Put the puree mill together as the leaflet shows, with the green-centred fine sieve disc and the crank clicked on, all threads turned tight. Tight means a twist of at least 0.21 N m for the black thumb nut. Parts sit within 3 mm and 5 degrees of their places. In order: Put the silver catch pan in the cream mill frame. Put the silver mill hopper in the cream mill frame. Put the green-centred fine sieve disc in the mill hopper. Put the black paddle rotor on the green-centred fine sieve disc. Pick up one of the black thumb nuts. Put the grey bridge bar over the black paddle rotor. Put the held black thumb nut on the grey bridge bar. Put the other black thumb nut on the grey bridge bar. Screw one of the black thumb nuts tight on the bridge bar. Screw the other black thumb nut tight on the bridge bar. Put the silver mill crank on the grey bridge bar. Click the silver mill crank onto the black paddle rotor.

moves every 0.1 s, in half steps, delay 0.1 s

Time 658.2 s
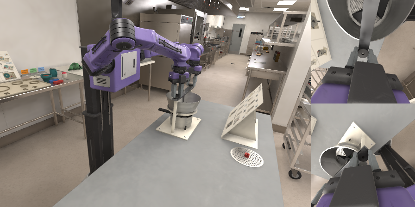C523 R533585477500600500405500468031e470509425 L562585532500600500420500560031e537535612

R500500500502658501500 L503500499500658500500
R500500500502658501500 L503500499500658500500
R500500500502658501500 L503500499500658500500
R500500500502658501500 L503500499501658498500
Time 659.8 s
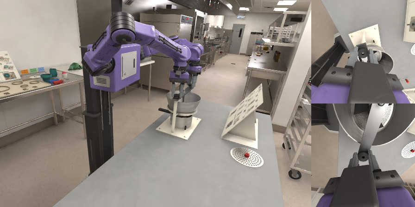C523 R533585477500600500599500487031e470504428 L562585532500600500545500411031e535524611

R500500500500650500500 L501502498500648500500
R500500500500608500500 L501502498500608500500
R500500500500560500500 L501502498500560500500
hold
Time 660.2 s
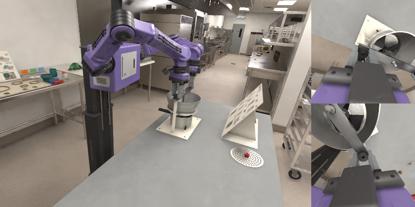C523 R533585477500600500563500422031e469502430 L562585532500600500472500404031e534522610

hold
hold
hold
L500500500
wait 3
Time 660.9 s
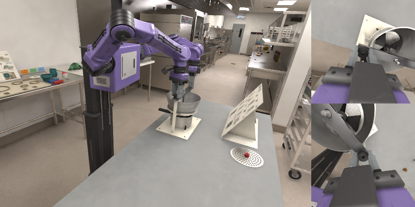C523 R533585477500600500559500419031e469501431 L562585532500600500466500406031e534522610

R500500500500450500510 L501500498500450500510
R500500500500400500500 L501500498500400500500
R501500498500362500500 L501500498500362500500
R501500498500348500500 L500502500500348500500
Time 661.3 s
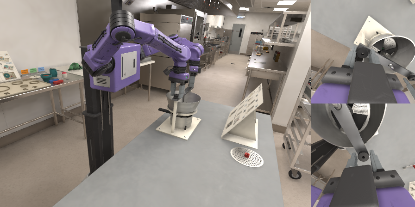C523 R533585477500600500581500442041e469502430 L562585532500600500498500400041e534522610

R501500498498344499500 L499500502500344500500
R500500500500342500500 L499500502500342500500
R500500500501342498500 L500498500498342499500
R499500502500344500500 L498500499498342499500e505518504
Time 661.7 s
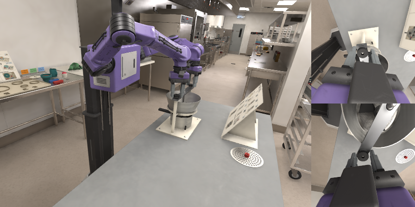C523 R533585477500600500596500526041e470504428 L562585532500600500576500435041e534524610

R498500499500344500500 L498500499500342500500
R500500500500342500500 L500500500500342500500
R500500500500342500500 L500500500500342500500
R500500500501342498500 L500500500500342500500
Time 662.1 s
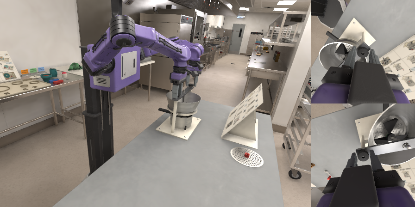C523 R533585477500600500540500592041e470506426 L562585532500600500598500519041e535526611

R500500500500342500500 L500500500500344500500
R500500500500342500500e499502497 L500500500500344500500e504520501
R500498500500342500500 L500500500500342500500
R500500500500344500500 L499500502500342500500
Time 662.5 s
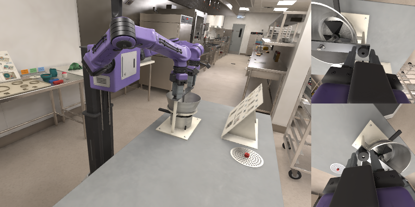C523 R533585477500600500453500588041e470508426 L562585532500600500546500589041e536528611

R500498500500344500500 L500500500500342500500
R500500500500344500500 L498500499500342500500
R498500499500342500500 L498500499500342500500
R498500499500342500500 L500500500500344500500
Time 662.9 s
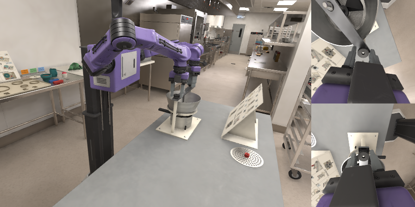C523 R533585477500600500402500518041e470508425 L562585532500600500459500591041e536531612

R500500500500342500500 L500500500500344500500e505522498
R500500500500342500500 L500500500500342500500
R500500500500342500500 L500500500500342500500
R500500500500358500485 L500500500500358500485
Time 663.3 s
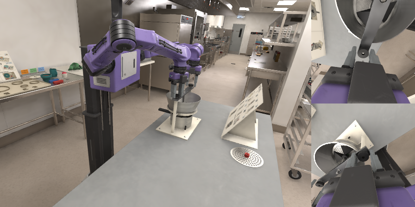C523 R533585477500600500425500434041e470510424 L562585532500600500403500525041e537535612

R500500500500442500500 L500500500500442500500
R500500500500538500500 L500500500500538500500
R500500500500612500500e500492506 L500500500500612500500
R500500500500644500500 L500500500500644500500
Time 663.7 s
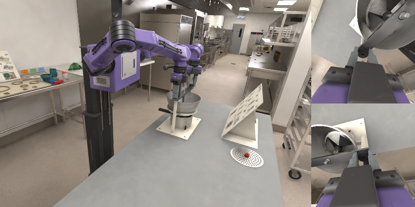C523 R533585477500600500444500417031e471510424 L562585532500600500400500499031e537536612

R500500500500656500500 L502500501500656500500
R500500500500658500500 L502500501500658500500
R499500502502658501500 L502500501500658500500e498488499
R499500502502658501500 L502500501500658500500
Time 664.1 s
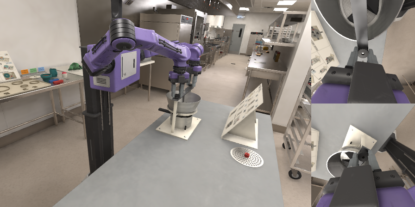C523 R533585477500600500400500490031e470509425 L562585532500600500435500576031e536533612

R499500502500658500500 L503500499500658500500
R500500500500658500500 L503500499500658500500
R502500501502658501500 L503500499500658500500
R502500501502656501500e497490508 L503500499501658498500
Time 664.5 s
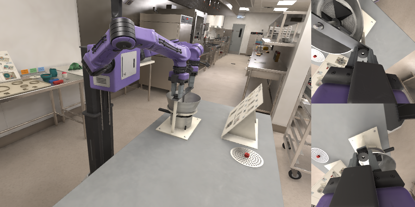C523 R533585477500600500431500572031e470508425 L562585532500600500520500598031e536530612

R502500501500656500500 L503500499501658498500
R502500501500658500500 L503500499500658500500
R502500501500658500500 L503500499500658500500
R502500501501658498500 L501500498500658500500
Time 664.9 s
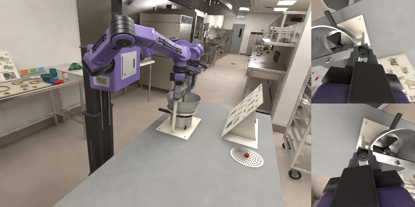C523 R533585477500600500513500599031e470507426 L562585532500600500589500546031e535527611

R502500501501658498500 L501502498500658500500
R503500499501658498500 L501502498500658500500
R503500499501658498500 L501502498500658500500e498494499
R501500498501658498500 L501502498500658500500
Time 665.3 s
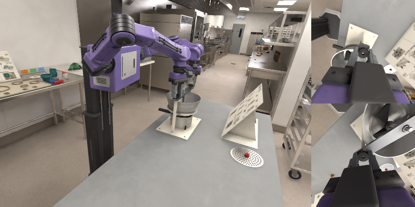C523 R533585477500600500586500552031e470505427 L562585532500600500591500459031e535525611

R501502498501658498500e496486511 L501502498500658500500
R501502498501658498500 L501502498500658500500
R501502498500658500500 L501502498500658500500
R501502498500650500500 L501502498500650500500
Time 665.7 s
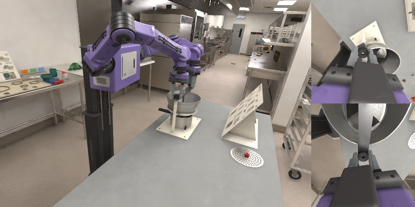C523 R533585477500600500594500465031e469504429 L562585532500600500525500403031e534523610

R501502498500608500500 L501502498500608500500
L501502498500560500500
R500500500500522500500
hold
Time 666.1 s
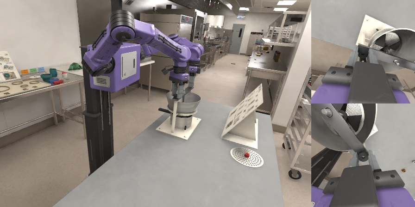C523 R533585477500600500560500420031e469502430 L562585532500600500468500405031e534522610

hold
hold
L500500500
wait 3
R498500499500450500510 L501500498500450500510
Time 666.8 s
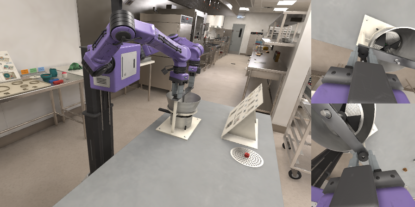C523 R533585477500600500559500419031e469502430 L562585532500600500466500406031e534522610

R498500499500400500500 L500500500500400500500
R501500498500362500500 L500500500500360500500
R501500498500348500500 L500500500500348500500
R500500500500344500500 L498500499498344499500
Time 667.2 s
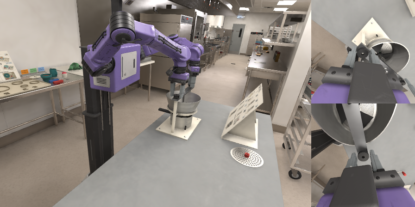C523 R533585477500600500592500460041e469503429 L562585532500600500519500402041e534522610

R500500500500342500500 L498500499498342499500
R500500500500342500500 L498500499500342500500
R500500500500344500500 L500500500500342500500e506518502
R500500500501344498500 L500500500500342500500
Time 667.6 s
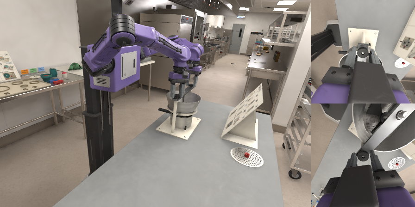C523 R533585477500600500588500547041e470506427 L562585532500600500589500454041e534524611

R500500500501342498500 L500500500500342500500
R500500500500342500500 L500500500500342500500
R500500500500342500500 L500500500500342500500
R500500500500342500500 L500500500500342500500
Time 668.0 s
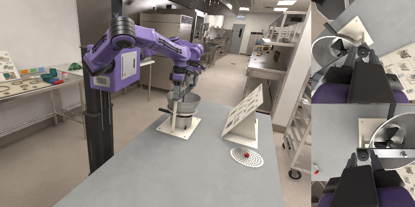C523 R533585477500600500518500598041e470507426 L562585532500600500591500541041e535526611

R500500500501342498500e499502497 L500500500500342500500
R500500500500342500500 L500500500500344500500
R498500499500344500500 L500500500501344498500
R500498500500344500500 L500500500500342500500
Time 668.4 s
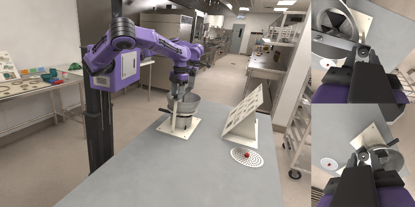C523 R533585477500600500434500575041e470508425 L562585532500600500525500597041e536528611

R500500500500344500500 L500500500500342500500e504520501
R500500500500342500500 L500500500500342500500
R500500500500342500500 L500500500500342500500
R500500500500342500500 L500500500500342500500
